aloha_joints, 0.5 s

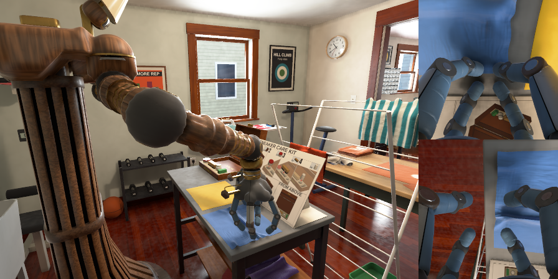R joints 93 85 -115 119 66 -75 -8, 451 -568 65, -2 -13 -99, 76 64 -10, 69, tips 0 -45 179, 45 0 179, 0 44 179, -45 0 179. L joints -27 69 -83 44 70 -79 22, 601 -363 21, 0 0 -100, -65 76 0, 27, tips 0 23 178, 23 0 179, 0 -24 179, -24 0 179. Torso joints 416. Base. Camera -6 -1088 539, 47 86 -22, 87 -49 -3
[-0.476, 1.200, -1.449, 0.766, 1.227, -1.381, 0.382, 0.14, 0.000, 0.023, 0.178, 0.023, 0.000, 0.179, 0.000, -0.024, 0.179, -0.024, 0.000, 0.179, 1.617, 1.482, -2.010, 2.071, 1.156, -1.315, -0.142, 0.36, 0.000, -0.045, 0.179, 0.045, 0.000, 0.179, 0.000, 0.044, 0.179, -0.045, 0.000, 0.179, 0.416, 0.000, 0.000, 0.000]

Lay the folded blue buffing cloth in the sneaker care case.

[-0.384, 1.236, -1.503, 1.028, 1.233, -1.507, 0.552, 0.14, 0.000, 0.023, 0.178, 0.024, 0.000, 0.179, -0.001, -0.024, 0.179, -0.024, 0.000, 0.179, 1.591, 1.483, -2.005, 2.046, 1.145, -1.323, -0.137, 0.35, 0.000, -0.044, 0.179, 0.045, 0.000, 0.179, 0.000, 0.044, 0.178, -0.045, 0.000, 0.179, 0.417, 0.000, 0.000, 0.000]
